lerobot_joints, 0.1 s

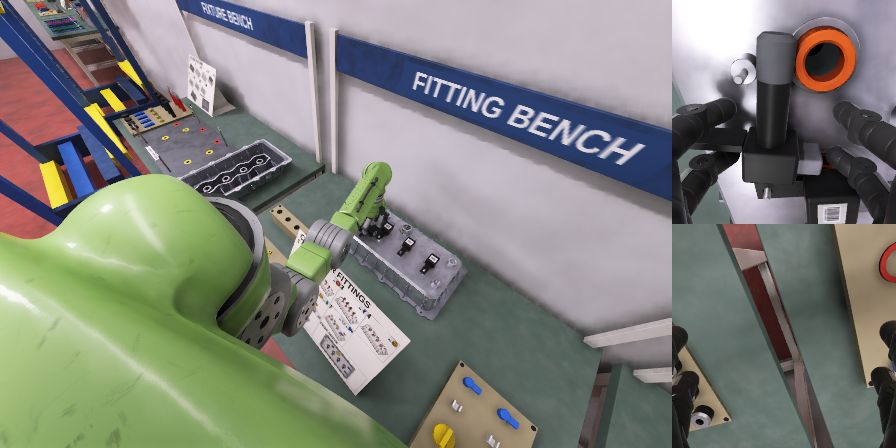R joints 78 -54 95 68 126 141 -17, 147 -494 168, 0 0 -100, 42 91 0, 126, tips 18 -74 147, 18 74 147, -18 74 147, -18 -74 147. L joints 9 21 41 31 45 -118 -164, 600 260 81, -3 -10 -99, 97 -25 -1, 65, tips 18 40 147, 18 -41 147, -18 -41 146, -18 40 147. Torso joints 841. Base. Head 38 53. Camera 92 45 806, 47 37 -80, 61 -79 0
{"right_j1.pos": 77.6, "right_j2.pos": -53.7, "right_j3.pos": 94.9, "right_j4.pos": 68.3, "right_j5.pos": 125.6, "right_j6.pos": 140.7, "right_j7.pos": -17.0, "right_grip.pos": 100, "right_thumb_x.pos": 18.4, "right_thumb_y.pos": -73.8, "right_thumb_z.pos": 146.7, "right_index_x.pos": 18.4, "right_index_y.pos": 73.7, "right_index_z.pos": 146.7, "right_middle_x.pos": -18.4, "right_middle_y.pos": 73.7, "right_middle_z.pos": 146.7, "right_ring_x.pos": -18.4, "right_ring_y.pos": -73.7, "right_ring_z.pos": 146.7, "left_j1.pos": 9.3, "left_j2.pos": 21.1, "left_j3.pos": 40.9, "left_j4.pos": 31.4, "left_j5.pos": 45.1, "left_j6.pos": -118.2, "left_j7.pos": -163.8, "left_grip.pos": 52, "left_thumb_x.pos": 18.4, "left_thumb_y.pos": 40.4, "left_thumb_z.pos": 146.9, "left_index_x.pos": 18.4, "left_index_y.pos": -40.6, "left_index_z.pos": 146.5, "left_middle_x.pos": -18.4, "left_middle_y.pos": -40.5, "left_middle_z.pos": 146.5, "left_ring_x.pos": -18.4, "left_ring_y.pos": 40.5, "left_ring_z.pos": 146.6, "t1.pos": 841.4, "forward.pos": 0.0, "left.pos": 0.0, "turn_left.pos": 0.0, "pan.pos": 37.9, "tilt.pos": 53.0}

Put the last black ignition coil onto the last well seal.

{"right_j1.pos": 77.6, "right_j2.pos": -53.7, "right_j3.pos": 94.9, "right_j4.pos": 68.3, "right_j5.pos": 125.6, "right_j6.pos": 140.7, "right_j7.pos": -17.0, "right_grip.pos": 100, "right_thumb_x.pos": 18.4, "right_thumb_y.pos": -73.8, "right_thumb_z.pos": 146.7, "right_index_x.pos": 18.4, "right_index_y.pos": 73.6, "right_index_z.pos": 146.7, "right_middle_x.pos": -18.4, "right_middle_y.pos": 73.6, "right_middle_z.pos": 146.7, "right_ring_x.pos": -18.4, "right_ring_y.pos": -73.6, "right_ring_z.pos": 146.7, "left_j1.pos": 9.3, "left_j2.pos": 21.0, "left_j3.pos": 41.0, "left_j4.pos": 31.5, "left_j5.pos": 45.1, "left_j6.pos": -118.2, "left_j7.pos": -163.8, "left_grip.pos": 45, "left_thumb_x.pos": 18.4, "left_thumb_y.pos": 35.4, "left_thumb_z.pos": 146.9, "left_index_x.pos": 18.4, "left_index_y.pos": -35.6, "left_index_z.pos": 146.5, "left_middle_x.pos": -18.4, "left_middle_y.pos": -35.5, "left_middle_z.pos": 146.4, "left_ring_x.pos": -18.4, "left_ring_y.pos": 35.5, "left_ring_z.pos": 146.6, "t1.pos": 841.4, "forward.pos": 0.0, "left.pos": 0.0, "turn_left.pos": 0.0, "pan.pos": 37.8, "tilt.pos": 53.0}
